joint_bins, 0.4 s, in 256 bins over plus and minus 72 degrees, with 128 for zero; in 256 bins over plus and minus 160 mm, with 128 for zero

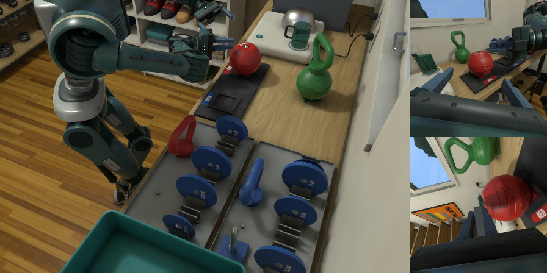R joints 72 1 -109 92 -14 -96 18, 532 69 998, 100 0 -6, -6 0 -100, 19. L joints 43 59 -59 70 -15 62 -127, 533 269 974, 34 -94 -9, -89 -29 -35, 110. Torso joints 434. Base. Camera 214 -1071 1712, 13 68 -72, 98 -19 0

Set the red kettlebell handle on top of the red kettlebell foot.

129 128 129 129 129 127 127 44 128 128 128 128 128 128 128 255 128 128 128 128
